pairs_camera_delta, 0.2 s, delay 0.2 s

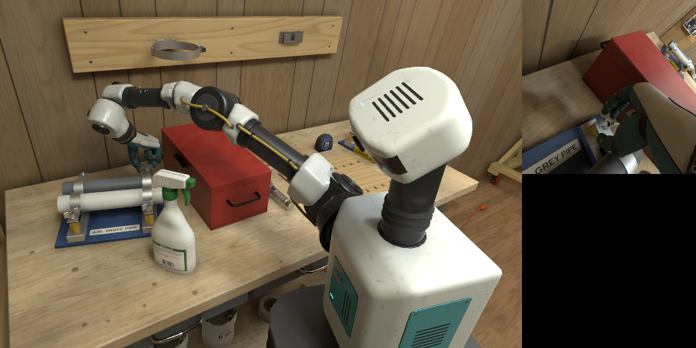R -353 -27 1068, -7 83 55, 62 -39 68, 30, tips 14 25 124, 25 69 125, 6 71 125, -10 40 59, -22 41 53. Base. Camera 666, 8 -84 -53

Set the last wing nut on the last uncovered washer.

position x=+0 y=-3 z=-2 rotation rx=+0.0 ry=-0.1 rz=+0.0 thumb thumb_x=+1 thumb_y=+0 thumb_z=+0 index index_x=-1 index_y=+1 index_z=+0 middle middle_x=+0 middle_y=-2 middle_z=+0 ring ring_x=+0 ring_y=+0 ring_z=+5 little little_x=+1 little_y=-3 little_z=+5
